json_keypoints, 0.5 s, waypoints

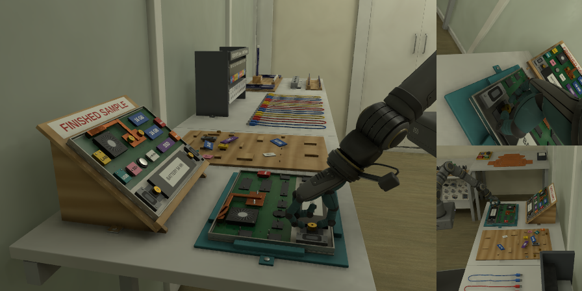R 495 292 785, -1 -6 -100, 100 4 -1, 11, tips 14 23 90, 14 56 92, 6 37 60. Base. Camera 622 885 1124, 6 -95 -30, -100 -6 -1
{"arm": {"points": [495.7, 299.6, 904.4, 479.5, 291.8, 784.7, 510.6, 293.1, 784.5], "thumb": [14.5, 22.5, 90.4], "index": [14.4, 55.7, 91.6], "middle": [5.5, 37.0, 59.8]}, "base": [0.0, 0.0, 0.000]}

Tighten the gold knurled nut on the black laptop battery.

{"arm": {"points": [494.0, 293.4, 904.7, 478.8, 296.1, 784.7, 509.2, 290.7, 784.7], "thumb": [14.6, 22.9, 90.4], "index": [14.2, 55.8, 91.5], "middle": [5.5, 36.7, 62.5]}, "base": [0.1, 0.1, 0.000]}
